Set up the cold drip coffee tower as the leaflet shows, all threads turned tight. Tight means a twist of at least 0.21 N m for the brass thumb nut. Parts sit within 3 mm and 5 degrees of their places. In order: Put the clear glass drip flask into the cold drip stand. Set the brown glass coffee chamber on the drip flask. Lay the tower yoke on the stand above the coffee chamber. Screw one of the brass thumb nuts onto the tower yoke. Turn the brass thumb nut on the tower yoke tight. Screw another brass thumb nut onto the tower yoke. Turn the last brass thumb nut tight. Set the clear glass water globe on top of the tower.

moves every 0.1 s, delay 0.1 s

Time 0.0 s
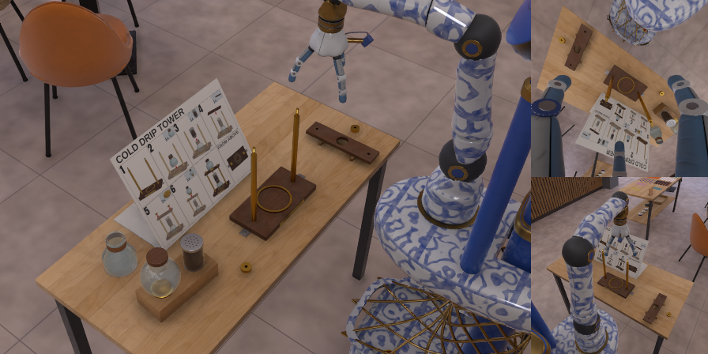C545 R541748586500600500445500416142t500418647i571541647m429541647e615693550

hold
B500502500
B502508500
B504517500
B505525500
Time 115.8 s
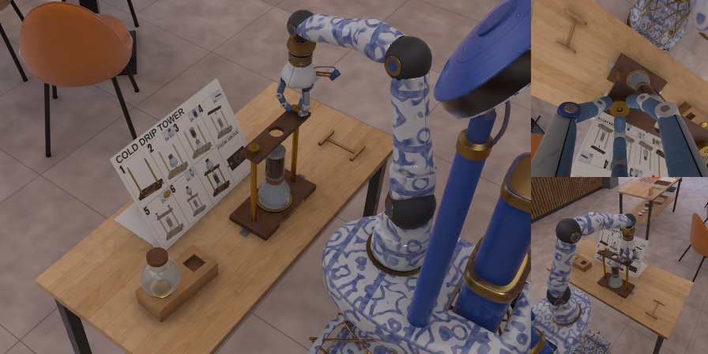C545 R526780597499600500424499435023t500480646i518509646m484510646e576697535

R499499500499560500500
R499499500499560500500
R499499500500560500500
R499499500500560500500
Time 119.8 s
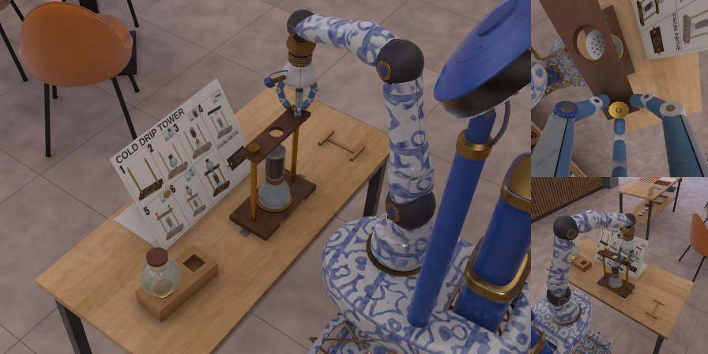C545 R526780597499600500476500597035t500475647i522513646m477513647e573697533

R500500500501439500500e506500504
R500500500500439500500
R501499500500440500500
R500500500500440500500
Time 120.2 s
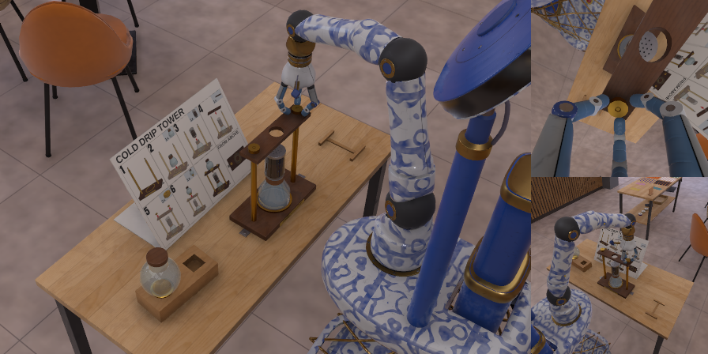C545 R526780597499600500409499541035t500474646i523513646m477513647e575697534

R500500500500440500500
R500500500500440500500
R500500500500444500500
R500500500500465500500
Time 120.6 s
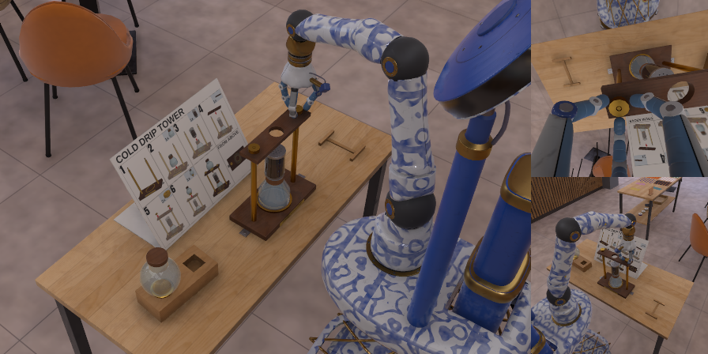C545 R526780597499600500406499465035t500474646i523513646m477513647e576698535

R500499500500487500500
hold
hold
R500500500500503500500t500502500i498499500m503498499
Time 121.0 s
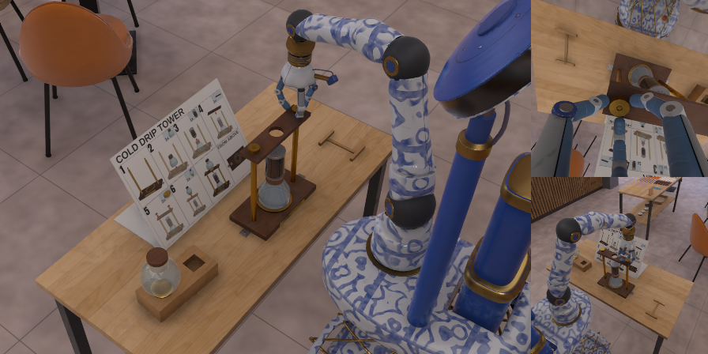C545 R526780597499600500422499438035t500474646i523513646m477513647e576698535

R500500500500505500500t500504500i496498500m505497499
R500500500500506500500m505497500
R500500500500507500500t500504500i496498500
R500500500500510500500t500504500i496498500m504498500
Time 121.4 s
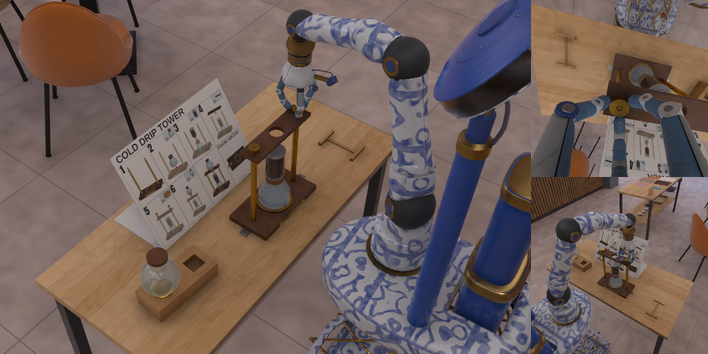C545 R526780597499600500417499444028t500478646i520511646m482511646e576698535

R500500500500515500500t500499500i500501500m504497500
R500500500500530500500t500501500i499500500m501499500
R500500500500544500500t500511495i486492493m513491493
R500500499500551500500t500521490i475485485m524485484
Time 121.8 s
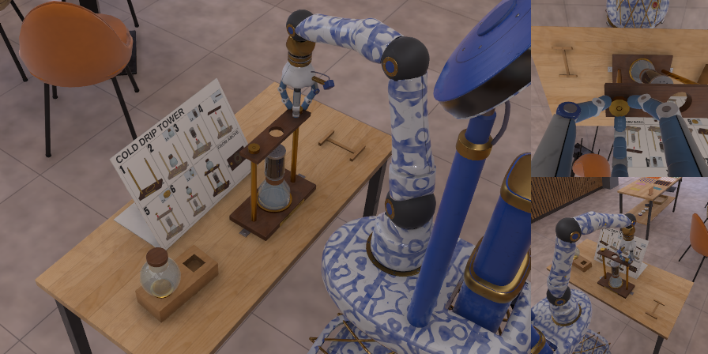C545 R526780597499600500403499475026t500478647i519511647m483510647e575697535

R500499499500553500500t500529483i467481475m532481474
R500499499500554500500
R499499499500554500500i469481476
R499498499500553500500
